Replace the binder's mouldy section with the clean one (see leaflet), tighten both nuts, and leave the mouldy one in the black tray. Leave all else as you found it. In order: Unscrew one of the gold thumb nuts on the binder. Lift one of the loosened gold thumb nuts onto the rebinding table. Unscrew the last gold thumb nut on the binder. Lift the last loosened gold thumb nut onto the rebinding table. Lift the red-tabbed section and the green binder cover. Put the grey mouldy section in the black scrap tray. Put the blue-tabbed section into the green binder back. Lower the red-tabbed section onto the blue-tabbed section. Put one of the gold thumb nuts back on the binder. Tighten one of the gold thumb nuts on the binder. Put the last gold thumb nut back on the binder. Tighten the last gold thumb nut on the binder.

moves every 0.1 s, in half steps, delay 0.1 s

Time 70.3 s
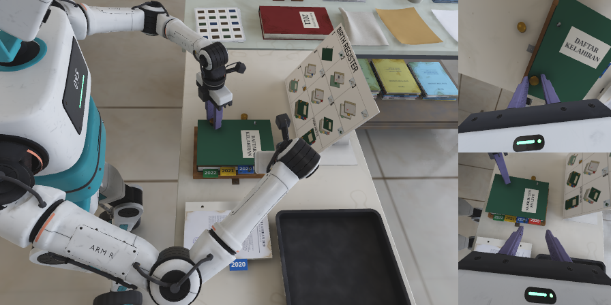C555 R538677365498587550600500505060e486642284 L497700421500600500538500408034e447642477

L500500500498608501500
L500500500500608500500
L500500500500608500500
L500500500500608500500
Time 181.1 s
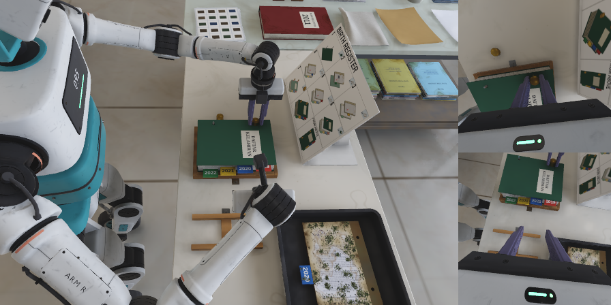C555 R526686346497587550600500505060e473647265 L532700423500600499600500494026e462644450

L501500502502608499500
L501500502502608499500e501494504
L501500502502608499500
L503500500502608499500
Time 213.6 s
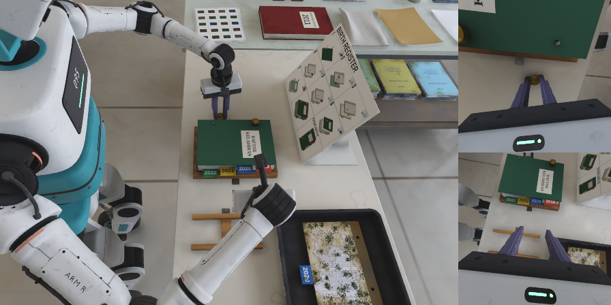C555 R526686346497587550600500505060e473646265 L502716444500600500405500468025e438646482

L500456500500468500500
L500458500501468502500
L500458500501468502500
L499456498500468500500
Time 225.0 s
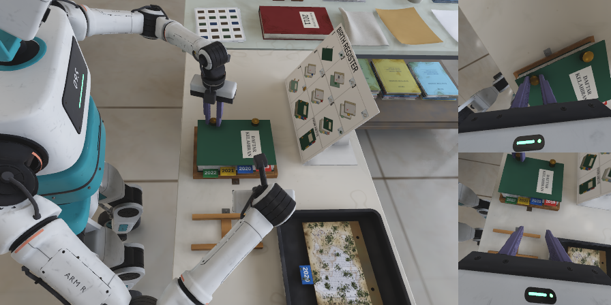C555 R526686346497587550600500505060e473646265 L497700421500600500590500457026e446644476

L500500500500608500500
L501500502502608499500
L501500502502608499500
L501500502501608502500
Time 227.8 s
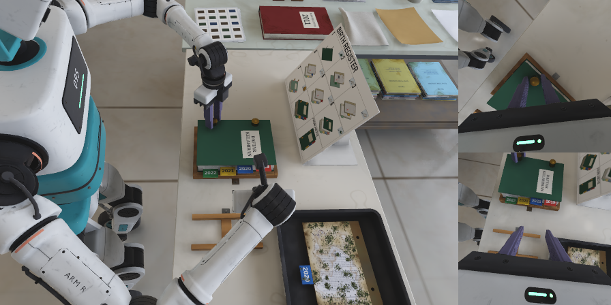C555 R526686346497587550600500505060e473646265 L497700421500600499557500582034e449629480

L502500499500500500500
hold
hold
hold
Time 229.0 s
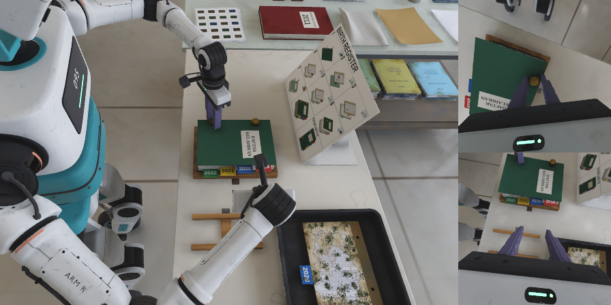C555 R526686346497587550600500505060e473646265 L497700421501600500440500580034e448632479

L500500500500392500500
L500500500500392500500e500502500
L500500500500390500500
L500500500499390498500
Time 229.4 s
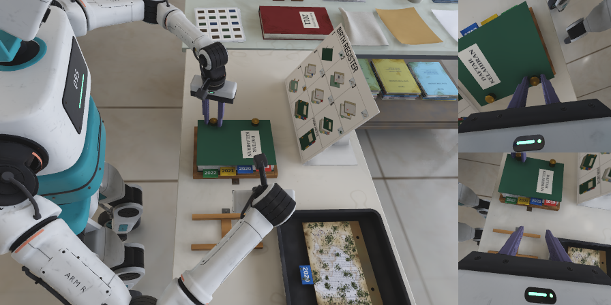C555 R526686346497587550600500505060e473647265 L497700421500600500400500501034e448634479

L500500500499392498500
L500500500500392500500
L500500500500392500500
L500500500500392500500
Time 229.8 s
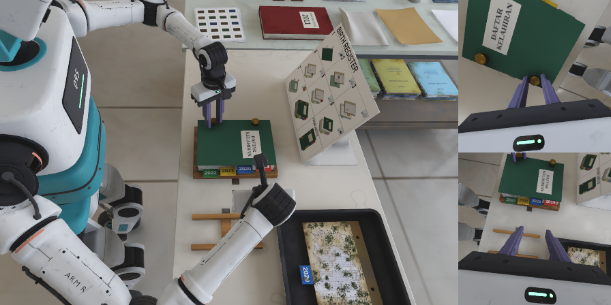C555 R526686346497587550600500505060e473647265 L497700421500600500424500435034e448636478

L500500500500392500500
L500502500500392500500
L500500500500392500500
L500500500499392498500
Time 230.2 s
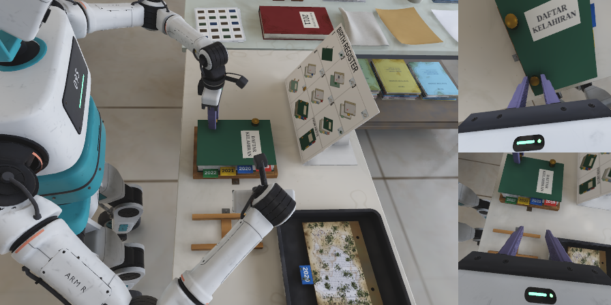C555 R526686346497587550600500505060e473647265 L497700421500600500506500400034e447640477

L500500500499392498500
L500500500500392500500
L499500498500392500500
L502500499500392500500
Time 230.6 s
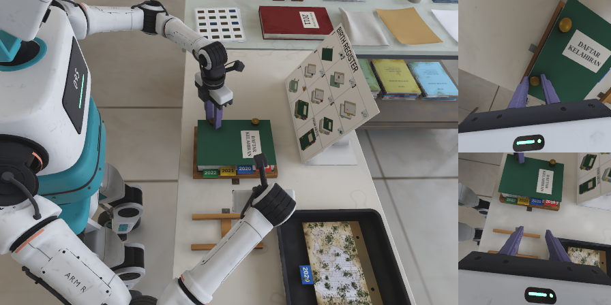C555 R526686346497587550600500505060e473647265 L497700421501600500577499436034e446643477

L500500500500392500500
L500500500500392500500
L499500498500392500500
L500500500500400500500
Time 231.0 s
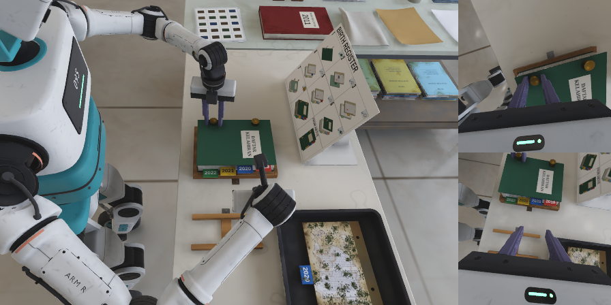C555 R526686346497587550600500505060e473647265 L497700421501600500599499512034e446647475

L500500500500438500500
L500500500500478500500
hold
L500500500500500500487
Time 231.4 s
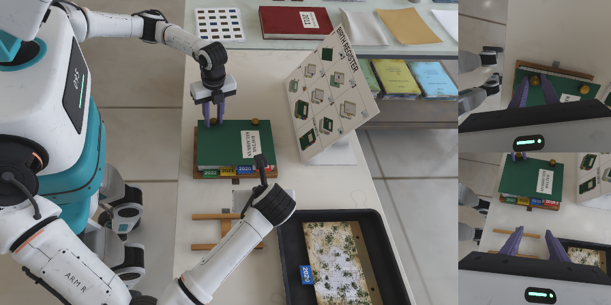C555 R526686346497587550600500505060e473647265 L497700421501600500592499539034e446648474

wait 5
L500500500500500500493
hold
hold
L500500500500546500500
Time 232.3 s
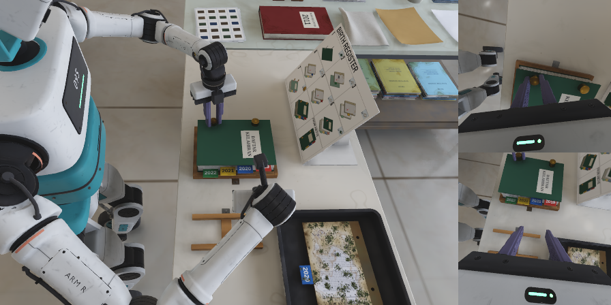C555 R526686346497587550600500505060e473647265 L497700421501600500592499539026e446648474

L500500500500592500500
L500502500501608502500
L500502500501608502500
L500502500500608500500
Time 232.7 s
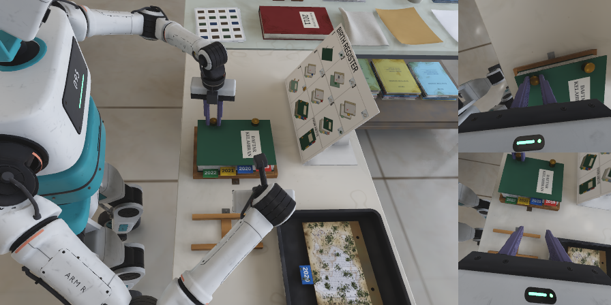C555 R526686346497587550600500505060e473647265 L497700421500600500597500476026e446645476

L500502500500608500500
L500502500500608500500
L501502502500608500500
L501502502500608500500
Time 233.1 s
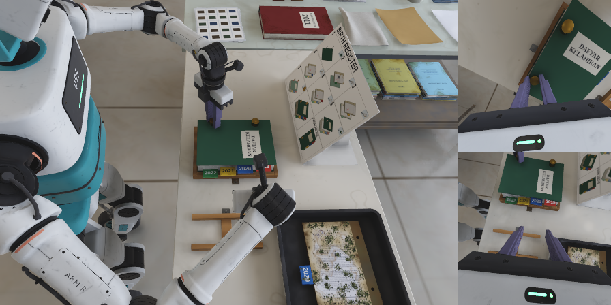C555 R526686346497587550600500505060e473647265 L497700421500600500558500418026e447642477

L501502502500608500500
L500502500500608500500
L500502500502608499500
L502502499502608499500
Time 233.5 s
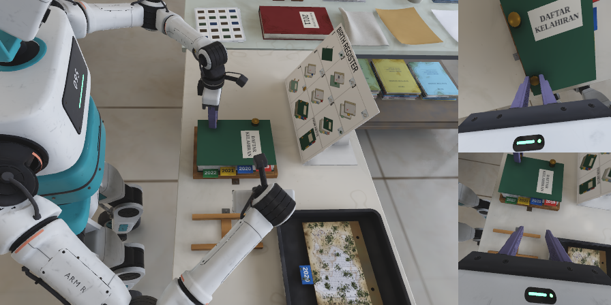C555 R526686346497587550600500505060e473647265 L497700421500600499480499402026e447639478

L502502499501608502500
L500502500501608502500
L500502500500608500500
L500502500500608500500
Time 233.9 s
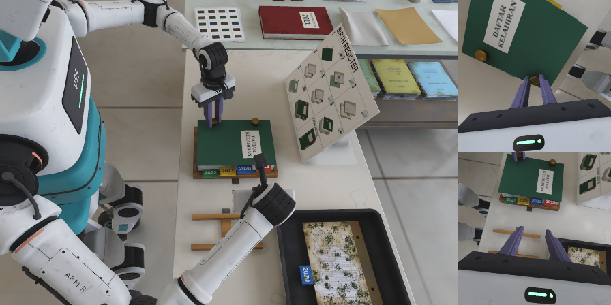C555 R526686346497587550600500505060e473647265 L497700421500600500415500447026e448636478

L500502500500610500500
L500502500500610500500
L500502500500608500500
L500502500500608500500
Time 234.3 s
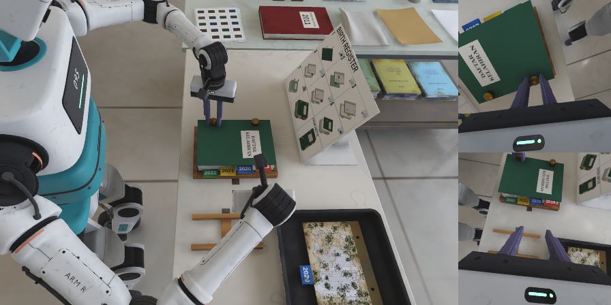C555 R526686346497587550600500505060e473647265 L497700421500600500407500536026e448633479

L500502500500608500500
L500502500500608500500
L500502500502608499500
L500502500502608499500
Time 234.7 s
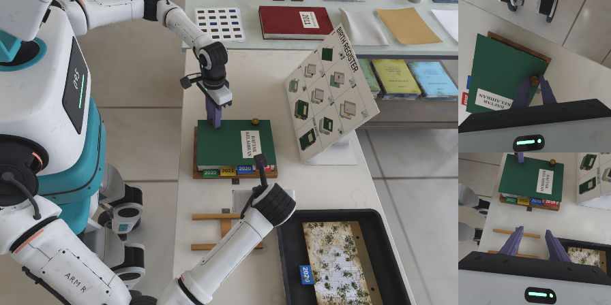C555 R526686346497587550600500505060e473647265 L497700421500600499453501588026e448631479

L500502500501608502500
L498502501501608502500
L498502501502602499510
L498502501502564499508
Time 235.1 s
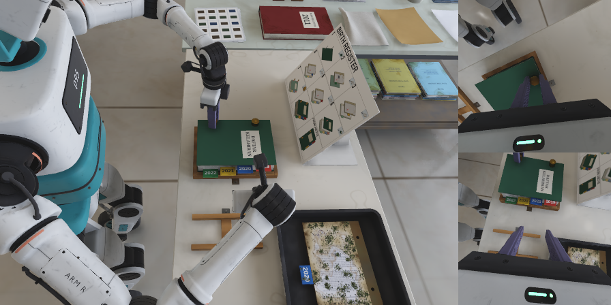C555 R526686346497587550600500505060e473647265 L497700421500600499541500591026e449629480

hold
hold
L500500500500500500500
hold
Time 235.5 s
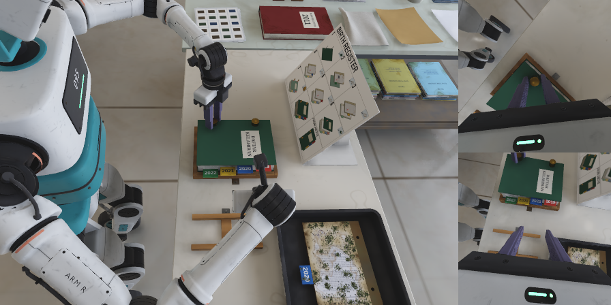C555 R526686346497587550600500505060e473647265 L497701421501600500557500582034e449629480

hold
hold
L500500500500454500500
L500500500500408500500
L500500500500392500500
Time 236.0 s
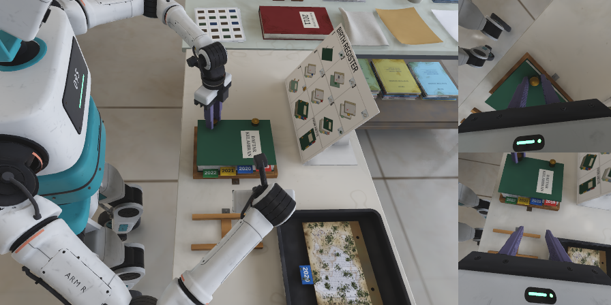C555 R526686346497587550600500505060e473647265 L497700421501600500546500589034e449629480

L500500500500392500500
L500500500500392500500
L500500500500392500500
L500500500500392500500e498502501
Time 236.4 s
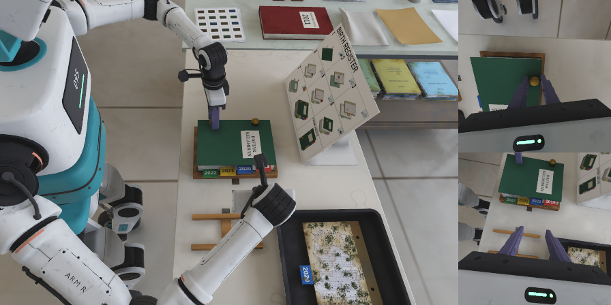C555 R526686346497587550600500505060e473647265 L497700421501600500467500594034e449631479

L500500500499392498500
L500500500499392498500
L500500500498392501500
L502500499498392501500
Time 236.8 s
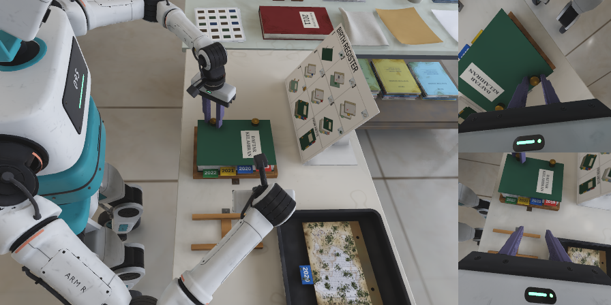C555 R526686346497587550600500505060e473647265 L497700421500600500405500531034e448633479

L500500500499392498500
L498500501502392499500
L500500500500392500500
L502500499499392498500
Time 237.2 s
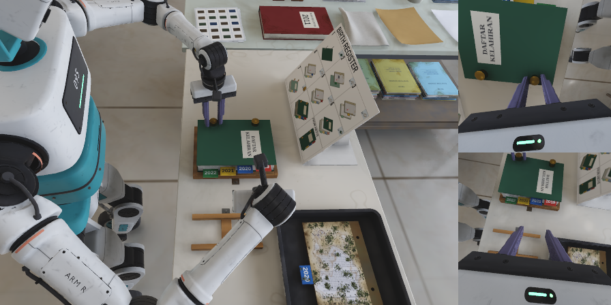C555 R526686346497587550600500505060e473647265 L497700421500600500408500461034e448635479

L500500500500392500500
L498500501500392500500
L500500500500392500500
L500500500500392500500
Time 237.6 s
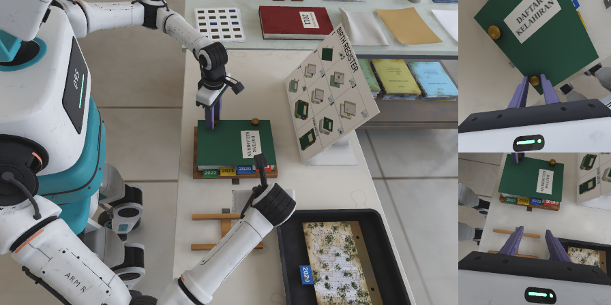C555 R526686346497587550600500505060e473647265 L497700421500600500465500406034e447638478

L500500500499392498500
L500500500499392498500
L500500500500392500500
L502500499500392500500
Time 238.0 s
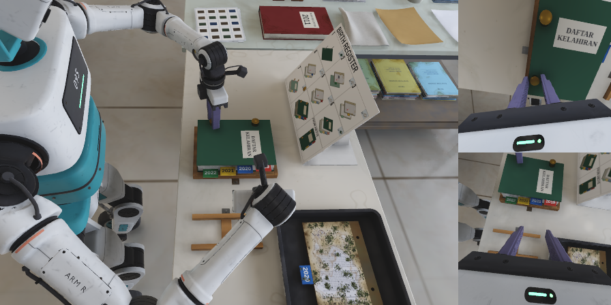C555 R526686346497587550600500505060e473647265 L497700421500600499553499416034e446642477

L502500499500392500500
L499500498500392500500
L500500500500392500500
L500500500500392500500
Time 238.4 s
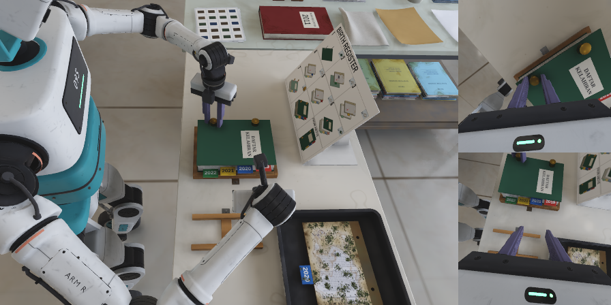C555 R526686346497587550600500505060e473647265 L497700421501600500598499481034e446646475

L500500500500400500500
L499500498500438500500
L500500500500478500500
L500500500500496500500
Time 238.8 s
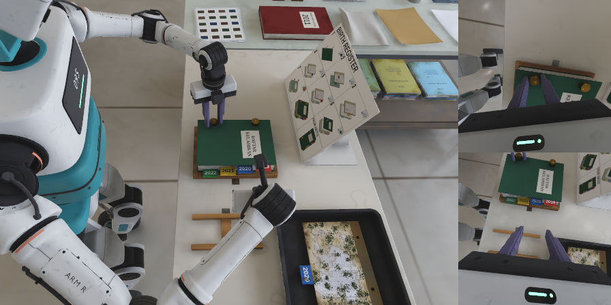C555 R526686346497587550600500505060e473647265 L497700421501600500593500537034e446648474

L500500500500500500487
hold
hold
hold
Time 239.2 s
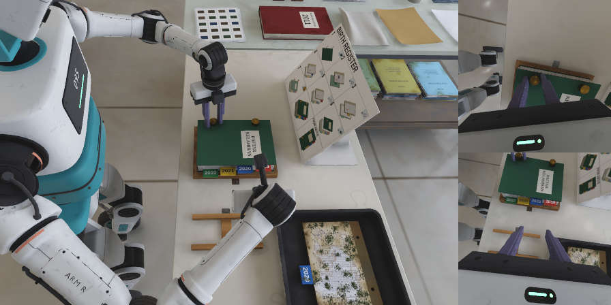C555 R526686346497587550600500505060e473647265 L497700421501600500592500539030e446649474

hold
hold
L500500500500500500493
L500500500500500500504
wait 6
L498500501500546500500
L498500501500590500500
L500500500501606502500
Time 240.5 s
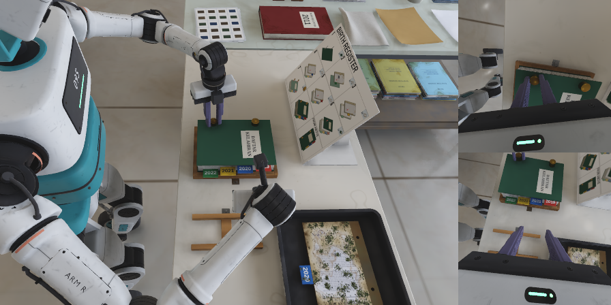C555 R526686346497587550600500505060e473647265 L497700421501600500597499526025e446648474

L501500502501608502500
L501500502500608500500
L501500502500608500500
L501500502500608500500
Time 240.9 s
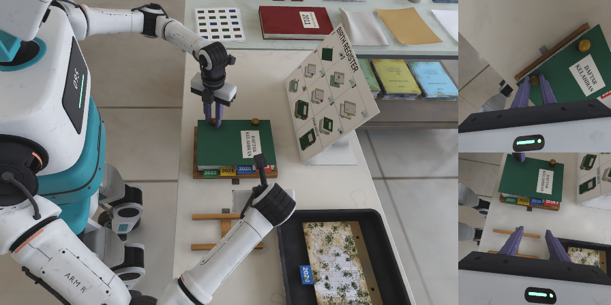C555 R526686346497587550600500505060e473647265 L497700421500600500580500440025e447643476

L501500502500608500500
L501502502502608499500
L501502502502608499500
L503502500500608500500
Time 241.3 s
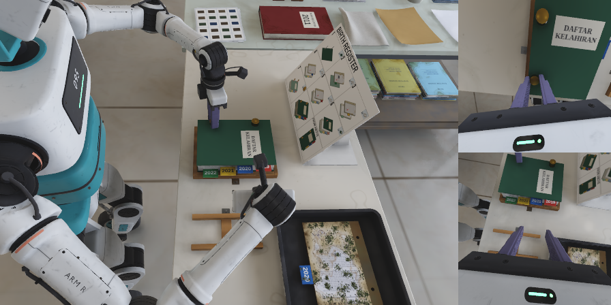C555 R526686346497587550600500505060e473647265 L497700421500600500521500402025e447640477

L503502500500608500500
L503502500502608499500
L502502499502608499500
L502502499500610500500
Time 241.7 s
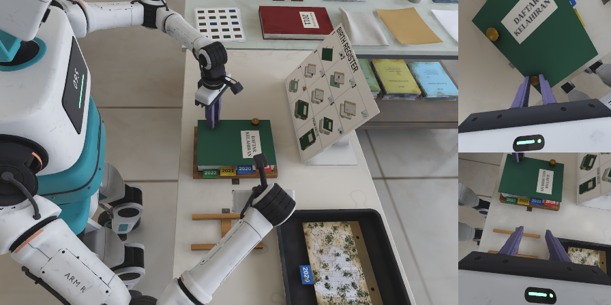C555 R526686346497587550600500505060e473647265 L497700421500600500443500418025e447637478

L502502499500610500500
L502502499500608500500
L502502499500608500500
L502502499500608500500
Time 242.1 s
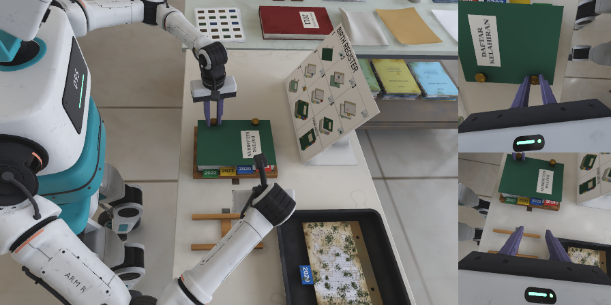C555 R526686346497587550600500505060e473647265 L497700421500600500401500486025e448635479

L500502500500608500500
L499502498502608499500
L499502498502608499500
L499502498501610502500
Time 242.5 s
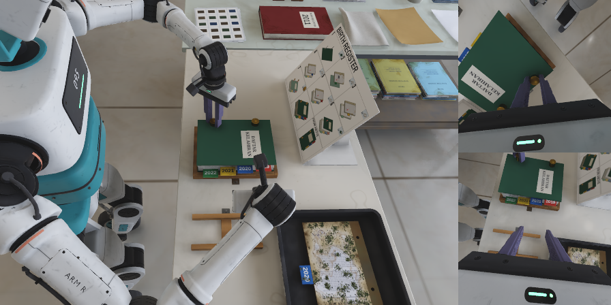C555 R526686346497587550600500505060e473647265 L497700421501600500422501562025e448632479

L499502498501610502500
L499502498501608502500
L498502501501608502500
L498502501501608502500
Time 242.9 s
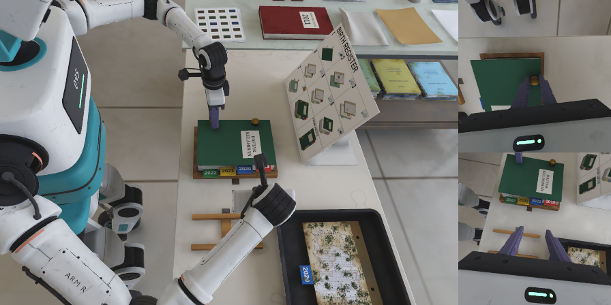C555 R526686346497587550600500505060e473647265 L497700421501600500492501600025e449630479

L498502501503600500510
L498502501502564499508
hold
hold
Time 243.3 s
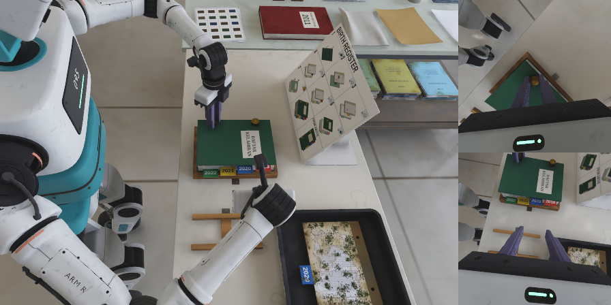C555 R526686346497587550600500505060e473647265 L497700421501600499557500582025e449629480

hold
hold
hold
hold
L502498499500456500500
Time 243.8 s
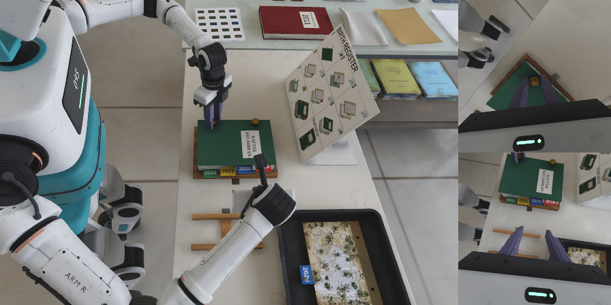C555 R526686346497587550600500505060e473647265 L497701421501600500557500582033e449629480

L500498500500412500500
L500500500498398501500
L500502500498396501500e498502501
L500500500500396500500
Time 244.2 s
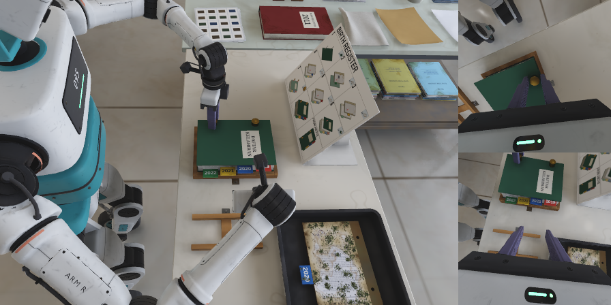C555 R526686346497587550600500505060e473647265 L497700421500600500500500600033e449630479

L500498500500396500500
L500500500500396500500
L501500502500396500500
L500500500500396500500
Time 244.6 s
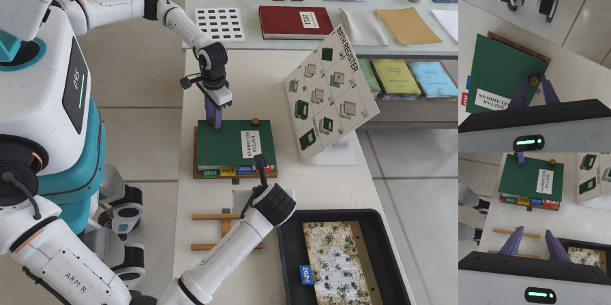C555 R526686346497587550600500505060e473647265 L497700421500600500429500570033e449632479

L500500500499394498500
L500500500499396498500
L500500500500396500500
L500500500500396500500
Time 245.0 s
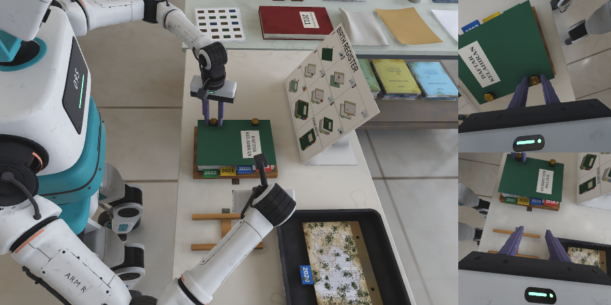C555 R526686346497587550600500505060e473647265 L497700421500600500400501509033e448634479

L500500500500396500500
L500500500499396498500
L500500500499396498500
L500500500500396500500
